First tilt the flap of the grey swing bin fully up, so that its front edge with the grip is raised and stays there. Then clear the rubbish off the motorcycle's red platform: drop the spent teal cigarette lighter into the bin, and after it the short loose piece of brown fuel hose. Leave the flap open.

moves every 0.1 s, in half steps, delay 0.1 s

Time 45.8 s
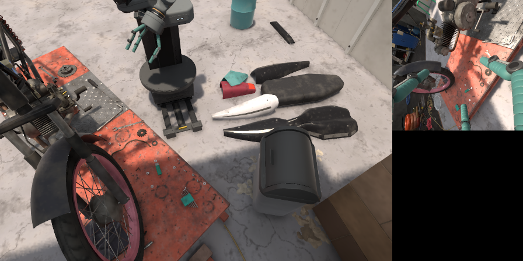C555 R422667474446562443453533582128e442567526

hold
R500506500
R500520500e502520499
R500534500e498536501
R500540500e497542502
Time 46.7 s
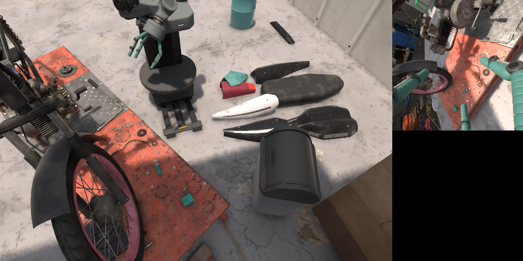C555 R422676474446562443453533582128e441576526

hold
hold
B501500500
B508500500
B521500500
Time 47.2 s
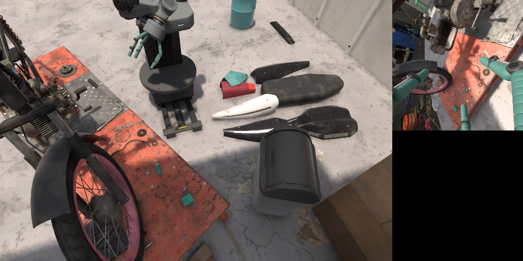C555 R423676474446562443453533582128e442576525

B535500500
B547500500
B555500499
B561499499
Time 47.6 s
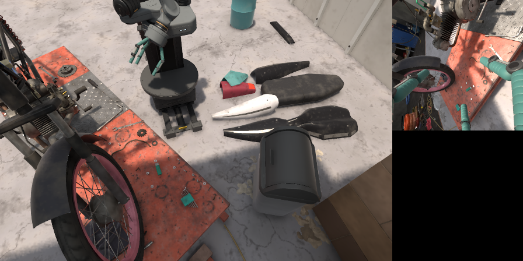C555 R428677456446562443453533582128e447576507

B563499500
B562500500
B557500500
B550500499
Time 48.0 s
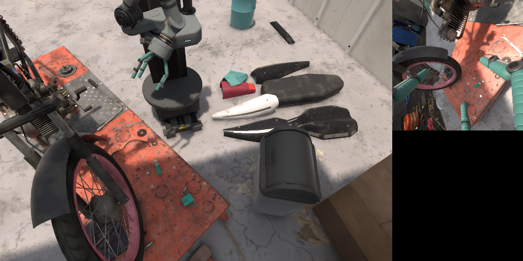C555 R435677430446562444453533582128e454576482

B539500499
B527500500
B512500500
hold
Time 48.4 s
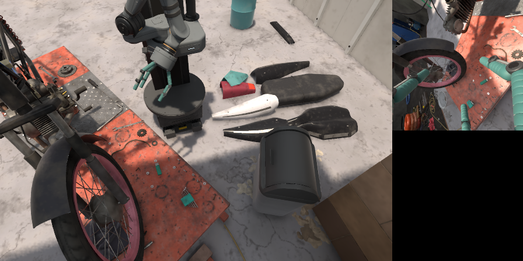C555 R438677418445562444453533582128e458576470

hold
hold
hold
hold
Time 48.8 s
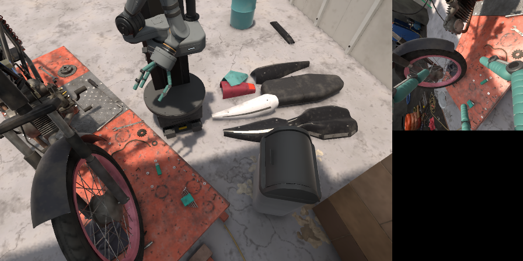C555 R438677419445562444453533582128e457576470

hold
R506504498500502497500
R517514493499504491500
R531528485497508482500
R546540479497512475500e518514474
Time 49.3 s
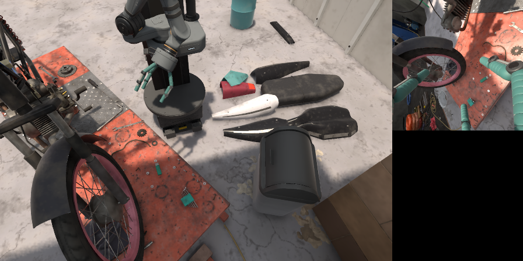C555 R442680417448565445458537583128e459577469

R562552473498516467500e525516462
R579564465497520458500e526518457
R592572460496524451500e528526453
R607576457497530445500e530532449
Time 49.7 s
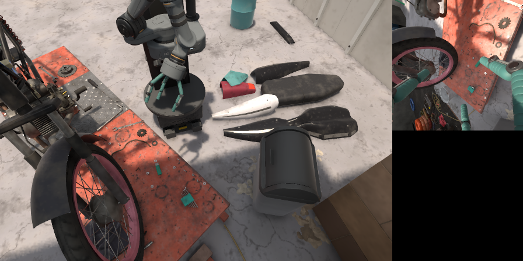C555 R461695409462579451489549587128e465582459

R622578454498534440500e533536444
R633580448502538434500e532538435
R642578444504544430500e533540429
R650572441507548428500e531550431
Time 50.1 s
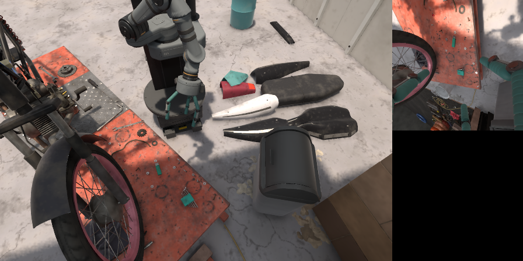C555 R485710399485590459532544584128e474591445

R655564442512550427500e525552432
R654554440516550427500e521556430
R653544439520550426500e520560429
R647530438523550429500
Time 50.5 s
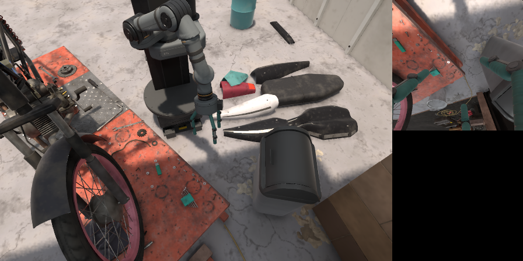C555 R518722387519593469576507565128e481602430

R637520440527548431500
R627510443529544434500e504564448
R612500446530540439500
R598494454531534443500
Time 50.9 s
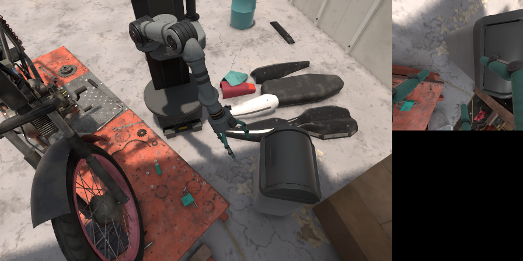C555 R545725375550583477585458532128e485615418

R586486458530530449500e502554462
R569484465529526454500e496554471
R556482472528520460500e494548475
R545484477524516465500
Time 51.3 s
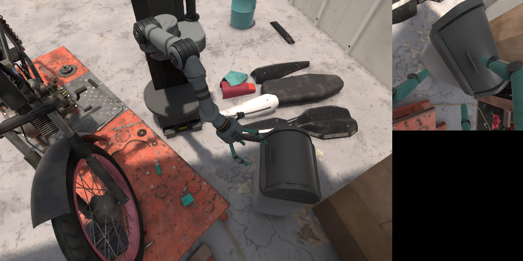C555 R561722368571568482569428504128e486625410

R535486484520512473500
R525490490515508479500
R516492491509506486500
R506496495
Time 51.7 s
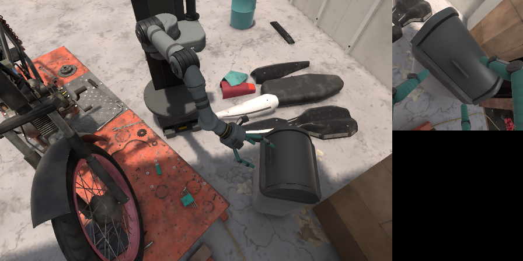C555 R567720365580558484557418490128e486631407

R502498499
R500500500500500500500
R500500500
hold
R500500500500500500493
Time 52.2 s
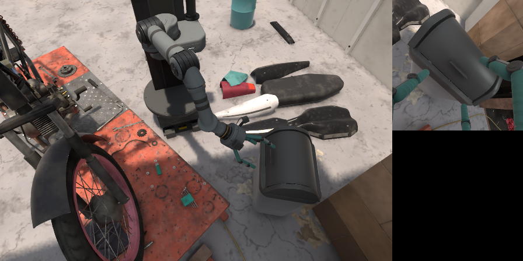C555 R567720365580557484556418489128e486631407

R503502500
R507504500500500500480
R509506499
R510506500500500500479
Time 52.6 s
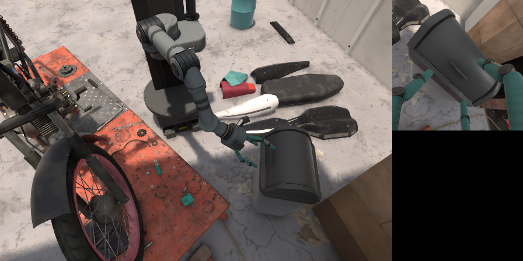C555 R568721365580557485556418489107e487632407

R510506500
R512508499500500500476
R512510499
R513508501500500500477
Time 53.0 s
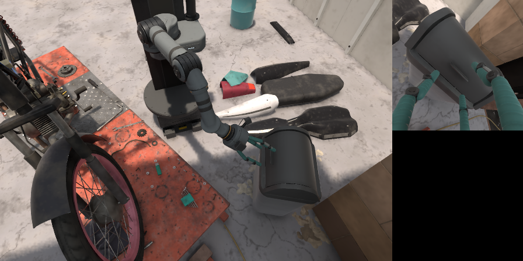C555 R570722365580557485556418489080e489634407

R510506500
R509506499500502500476
R510508500
R513508501500500500482
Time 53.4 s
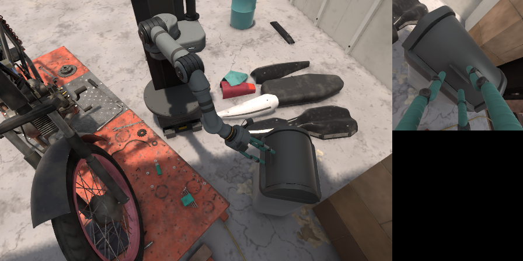C555 R573724365580557484556418489050e490636408

R514508499
R514508499500500500493
R516508498
R515502497
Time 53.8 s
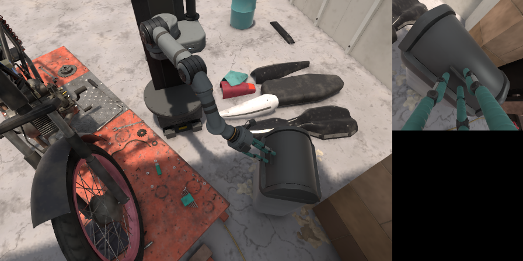C555 R576725365580557485556418489041e493638408

R509484496
R502464499
R494454502
R497448502499500498500
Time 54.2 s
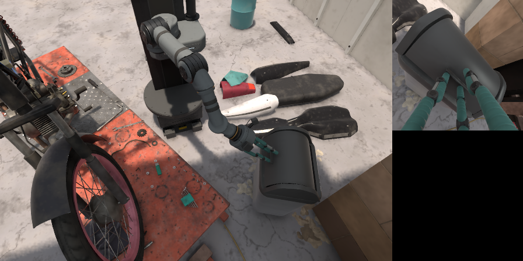C555 R576720364580558484557418489041e493633408

R500446500
R504446499e491462509
R512446499
R516448498
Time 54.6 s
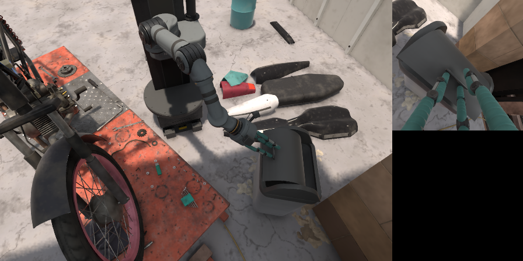C555 R576708364580557484556418489041e491624409

R522450496
R524456495
R524464495
R522474496
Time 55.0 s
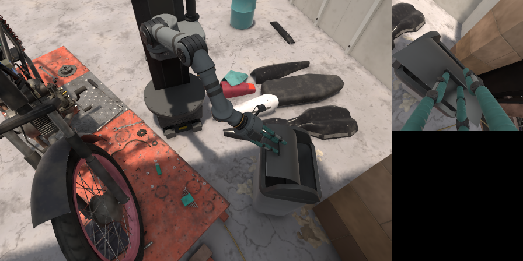C555 R581699363580557485556418489041e494617410

R519484496
R513490498
R507494500
hold
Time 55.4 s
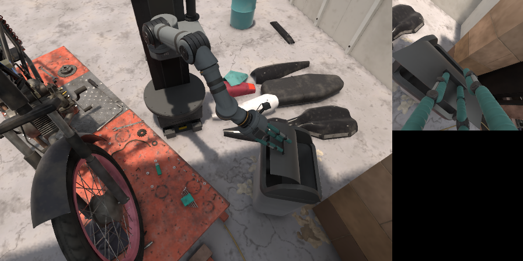C555 R583696363581557485556418489041e495616411

hold
R496496501
R486490501
R466484495500504500500
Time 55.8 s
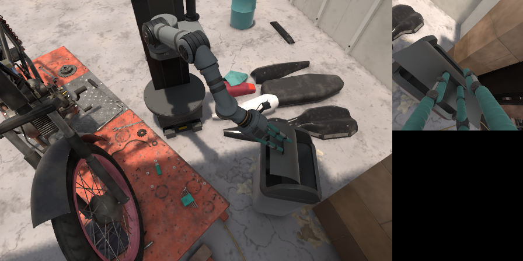C555 R582695363581557484556418489041e494615411

R445480488500508500500
R416482479500512500500
R395488475500516500500e426472504
R383500478500520500500e421480507
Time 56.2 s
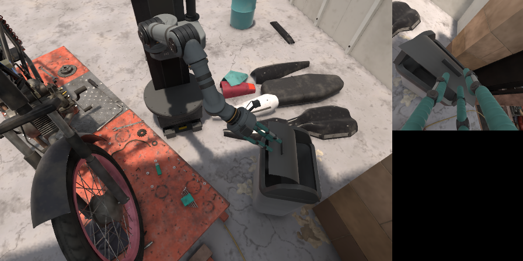C555 R566692359579557477555418484041e483609412

R376510486502522499500e419484511
R376522499502522499500e421488517
R374530507501524502503e426496524
R378536516501524502500
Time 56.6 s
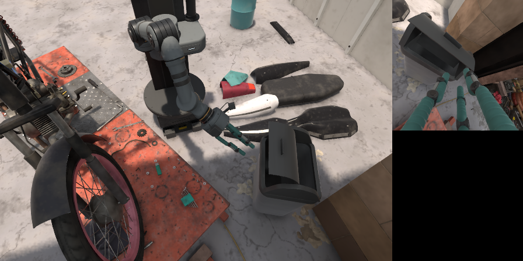C555 R539696358573557463551418475042e466606416

R380540522500524500500
R383544530502524499500
R387548535502524499500
R388552539500524500500
